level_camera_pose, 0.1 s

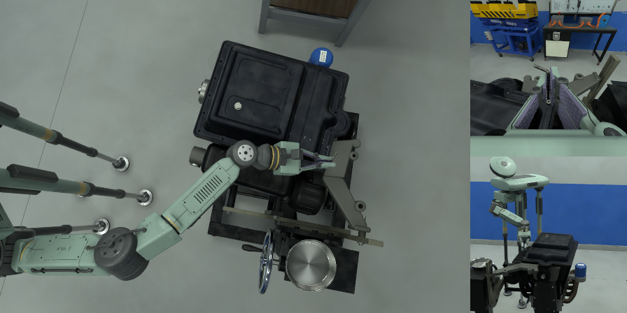R 249 860 131, 96 29 -3, -3 0 -100, 4. Camera 1885, 0 99 17, 100 0 0
R562715283596529497497500400004

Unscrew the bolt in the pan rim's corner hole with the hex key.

R562715283593529477476500403000
